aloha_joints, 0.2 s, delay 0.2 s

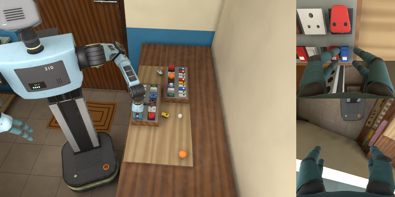R joints 127 44 -101 115 -60 93 159, 380 -130 427, 0 0 -100, 0 100 0, 112, tips 19 -66 131, 19 66 131, -19 66 131, -19 -66 131. L joints -58 23 34 134 -139 85 -29, 171 406 76, -1 -1 -100, 92 -39 -1, 31, tips 19 26 131, 19 -21 130, -19 -26 131, -19 25 131. Torso joints 806. Base. Camera 925 226 1132, -62 20 -76, 30 95 0
[-1.014, 0.410, 0.593, 2.331, -2.423, 1.490, -0.502, 0.27, 0.019, 0.026, 0.131, 0.019, -0.021, 0.130, -0.019, -0.026, 0.131, -0.019, 0.025, 0.131, 2.209, 0.760, -1.767, 2.002, -1.052, 1.615, 2.778, 1.00, 0.019, -0.066, 0.131, 0.019, 0.066, 0.131, -0.019, 0.066, 0.131, -0.019, -0.066, 0.131, 0.806, 0.000, 0.000, 0.000]

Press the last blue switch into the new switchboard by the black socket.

[-1.016, 0.378, 0.637, 2.372, -2.414, 1.527, -0.524, 0.13, 0.019, 0.014, 0.131, 0.019, -0.015, 0.131, -0.019, -0.018, 0.131, -0.019, 0.014, 0.131, 2.208, 0.760, -1.767, 2.001, -1.052, 1.614, 2.777, 1.00, 0.019, -0.066, 0.131, 0.019, 0.066, 0.131, -0.019, 0.066, 0.131, -0.019, -0.066, 0.131, 0.806, 0.000, 0.000, 0.000]
